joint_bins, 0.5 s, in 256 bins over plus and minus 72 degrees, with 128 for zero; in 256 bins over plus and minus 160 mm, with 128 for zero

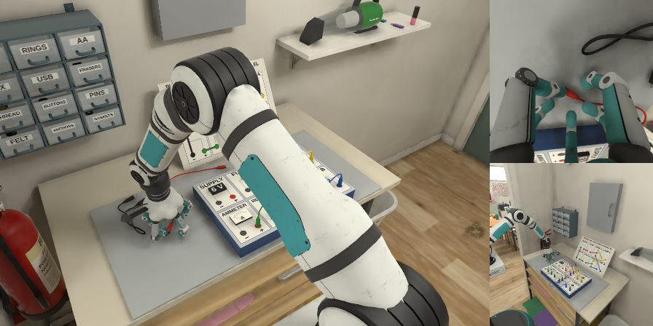R joints -11 53 91 -16 32 76, 653 73 24, 11 -13 -99, 61 -77 17, 36, tips 0 -26 133, 34 -11 146, 15 21 133, -15 21 132, -37 -12 146. Torso joints 729. Base. Camera -35 255 811, 66 -41 -63, -52 -85 1

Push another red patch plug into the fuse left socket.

135 133 110 158 156 70 58 128 128 128 121 131 127 128 128 128 128 128 128 139 132 126 128 128 128 128
